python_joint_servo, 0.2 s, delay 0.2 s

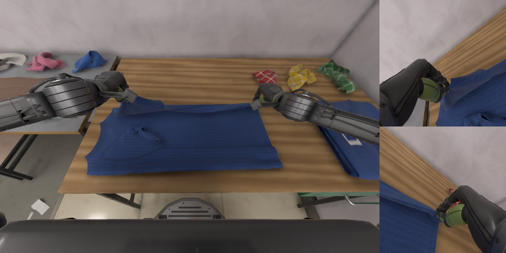R joints 70 69 -85 120 21 -54 75, 526 -278 842, 35 0 -94, 94 0 35, 0, tips 15 38 124, 21 50 125, 8 50 125, -13 47 121, -28 49 109. L joints 82 65 -81 137 34 -78 77, 465 217 932, 34 1 -94, -94 -1 -34, 0, tips 16 -35 124, 21 -48 125, 4 -45 124, -13 -47 122, -28 -49 109. Torso joints 321. Base. Head 0 55. Camera 94 0 1279, 57 0 -82, 0 -100 0
right.servo_j([1.222, 1.202, -1.487, 2.096, 0.369, -0.937, 1.313])
right.gripper.move(0.000)
right.move_thumb(0.015, 0.038, 0.124)
right.move_index(0.021, 0.050, 0.125)
right.move_middle(0.008, 0.050, 0.125)
right.move_ring(-0.013, 0.047, 0.121)
right.move_little(-0.028, 0.049, 0.109)
left.servo_j([1.434, 1.143, -1.414, 2.400, 0.597, -1.357, 1.339])
left.gripper.move(0.000)
left.move_thumb(0.016, -0.035, 0.124)
left.move_index(0.021, -0.048, 0.125)
left.move_middle(0.004, -0.045, 0.124)
left.move_ring(-0.013, -0.047, 0.122)
left.move_little(-0.028, -0.049, 0.109)
torso.move(0.321)
base.move(0.000, 0.000, 0.000)
head.move(0.000, 0.959)

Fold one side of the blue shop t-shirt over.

right.servo_j([1.156, 1.228, -1.488, 2.141, 0.226, -0.930, 1.407])
right.move_thumb(0.021, 0.078, 0.102)
right.move_index(0.019, 0.026, 0.114)
right.move_middle(0.005, 0.038, 0.119)
right.move_little(-0.028, 0.050, 0.109)
left.servo_j([1.355, 1.197, -1.457, 2.510, 0.447, -1.361, 1.416])
left.move_thumb(0.020, -0.074, 0.103)
left.move_index(0.018, -0.025, 0.112)
left.move_middle(0.005, -0.036, 0.119)
torso.move(0.323)
